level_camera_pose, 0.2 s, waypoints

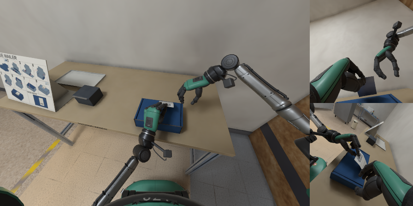R 160 370 345, -2 100 -9, -97 0 23, 31, tips 15 24 124, 21 70 125, 4 70 125, -12 71 121, -28 73 110. L 49 368 314, 53 25 81, 15 91 -38, 0, tips 15 -41 123, 17 -51 125, 6 -45 63, -10 -43 56, -22 -41 51. Base. Head 0 42. Camera 1315, 0 74 67, 100 0 0
R540593336498600491403500523031t500500500i500500500m500500500r500500500l500500500 L512592329553525581515591462000t500500500i500500500m500500500r500500500l500500500 B500500500 E500500

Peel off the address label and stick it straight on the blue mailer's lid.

L512594329553525581515591461000t503489496i502514494r500501500
